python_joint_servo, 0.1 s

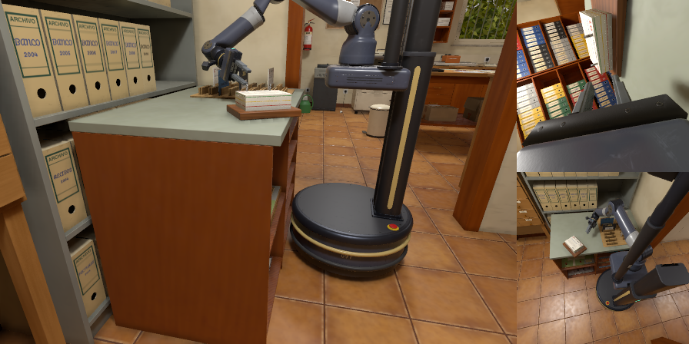R joints -24 78 49 53 101 -50, 435 358 884, -78 50 -36, 33 -15 -93, 36. Torso joints 533. Base. Camera 74 1410 968, 26 -89 -38, -96 -29 1
arm.servo_j([-0.419, 1.366, 0.849, 0.919, 1.764, -0.880])
arm.gripper.move(0.036)
torso.move(0.533)
base.move(0.000, 0.000, 0.000)

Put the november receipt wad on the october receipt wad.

arm.servo_j([-0.365, 1.320, 0.806, 0.766, 1.805, -0.907])
